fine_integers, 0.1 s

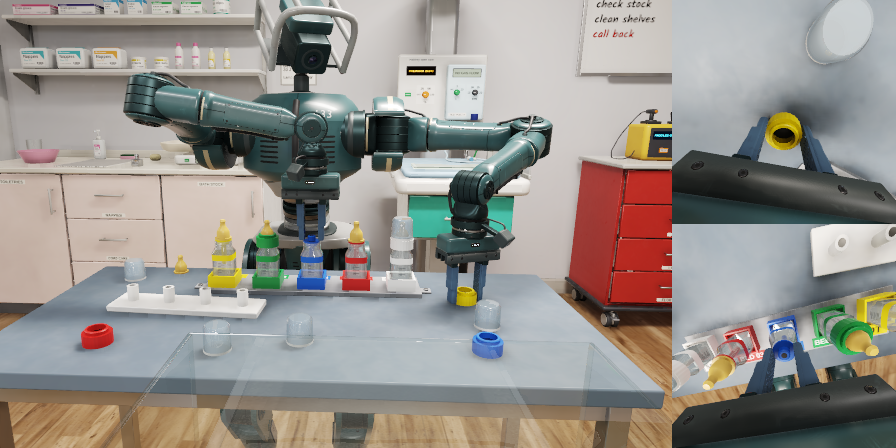R 324 53 119, 0 0 -100, -1 -100 0, 27. L 371 353 14, -1 0 -100, 33 -95 -1, 44. Base. Camera 1267 150 354, -97 -5 -22, -5 100 1
32357,5336,11855,-31388,122,-22,2682,37068,35343,1428,-30940,-5189,127,4402,0,0,0

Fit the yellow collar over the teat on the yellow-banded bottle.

32356,5335,13755,-31379,130,-31,2682,37066,35344,2928,-30940,-5197,105,3403,-4,-1,0
